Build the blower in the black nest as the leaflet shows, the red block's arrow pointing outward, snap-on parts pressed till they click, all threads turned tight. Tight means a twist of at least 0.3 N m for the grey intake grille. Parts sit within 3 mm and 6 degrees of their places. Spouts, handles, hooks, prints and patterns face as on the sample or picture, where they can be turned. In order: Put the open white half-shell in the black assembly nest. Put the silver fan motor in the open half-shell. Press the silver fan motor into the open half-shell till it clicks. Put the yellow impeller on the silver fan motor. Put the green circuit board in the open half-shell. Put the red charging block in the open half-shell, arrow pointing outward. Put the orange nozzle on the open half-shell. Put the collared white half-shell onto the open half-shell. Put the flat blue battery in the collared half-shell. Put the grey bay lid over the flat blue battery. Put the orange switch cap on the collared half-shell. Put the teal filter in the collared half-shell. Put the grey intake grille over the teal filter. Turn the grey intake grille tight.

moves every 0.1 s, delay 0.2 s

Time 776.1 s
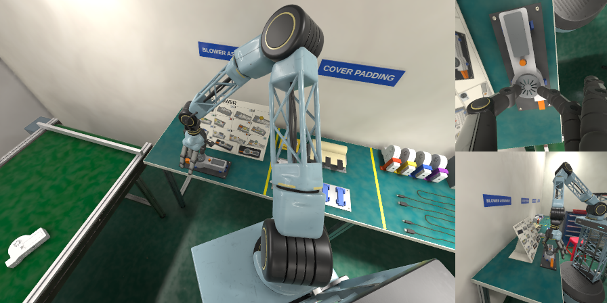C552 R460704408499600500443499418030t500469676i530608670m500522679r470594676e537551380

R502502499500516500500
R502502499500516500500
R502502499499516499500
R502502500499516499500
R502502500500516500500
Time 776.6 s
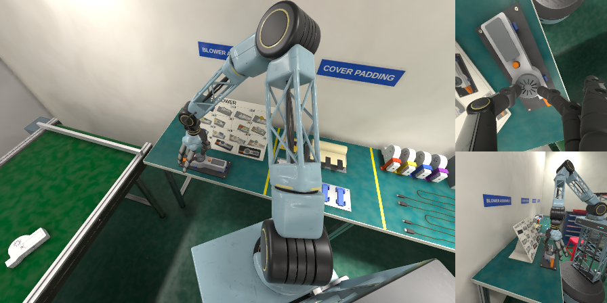C552 R460704408500600499423499436030t500469676i530608670m500522679r470594676e534549378

R502502499500515500500
R502502499500515499500
R502502499499516499500
R502502499499516500500
R503502499500516500500
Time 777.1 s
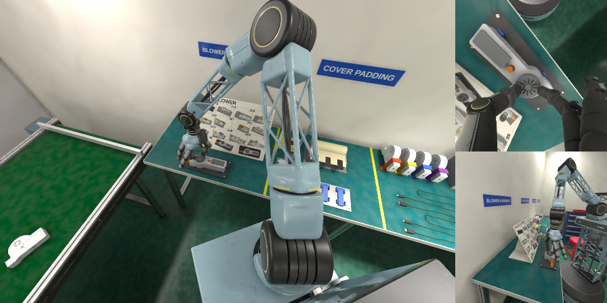C552 R460704408500600500409499459030t500469676i530608670m500522679r470594676e530547376

R502502499500516500500
R502502498499516500500
R502502498499515500500
R502502498499515499500
R501502498500516499500
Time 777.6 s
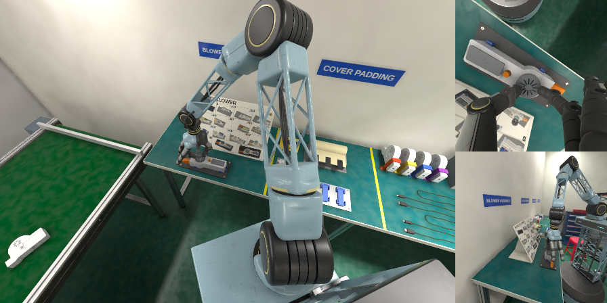C552 R460704408499600500401499484030t500470676i530608670m500523679r470594676e527545374

R501502498500516500500
R502502498499516500500
R501502498499515500500
R501502498499516500500
R501502498499514500500
